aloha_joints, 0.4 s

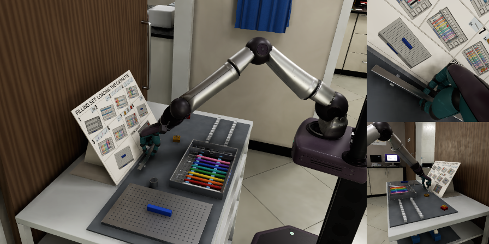R joints -16 58 28 72 -72 35 72, 650 338 886, 0 0 -100, 99 15 0, 2, tips 15 34 124, 17 58 125, 7 44 71, -10 40 63, -21 39 57. Torso joints 687. Base. Camera 58 1297 1646, 38 -79 -48, -89 -45 5
[-0.287, 1.017, 0.492, 1.253, -1.253, 0.606, 1.251, 0.02, 0.015, 0.034, 0.124, 0.017, 0.058, 0.125, 0.007, 0.044, 0.071, -0.010, 0.040, 0.063, -0.021, 0.039, 0.057, 0.687, 0.000, 0.000, 0.000]

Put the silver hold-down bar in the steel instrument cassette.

[-0.321, 0.832, 0.464, 1.472, -1.316, 0.599, 1.428, 0.00, 0.017, 0.048, 0.119, 0.018, 0.043, 0.119, 0.007, 0.044, 0.067, -0.010, 0.040, 0.059, -0.021, 0.040, 0.053, 0.687, 0.000, 0.000, 0.000]
